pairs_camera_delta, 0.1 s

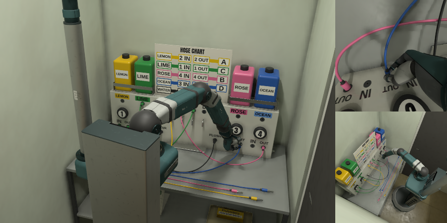R 406 195 1840, 80 14 59, -48 73 48, 1, tips 17 36 123, 16 60 126, 6 45 63. Base. Camera 1072, 1 -89 -45

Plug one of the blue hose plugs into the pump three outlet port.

position x=+5 y=-9 z=+10 rotation rx=+0.4 ry=+0.0 rz=-0.6 grip=-1 thumb thumb_x=+4 thumb_y=+38 thumb_z=-21 index index_x=+8 index_y=-40 index_z=-25 middle middle_x=+0 middle_y=+0 middle_z=+0 | base forward=+0 left=+0 turn_left=+0.0
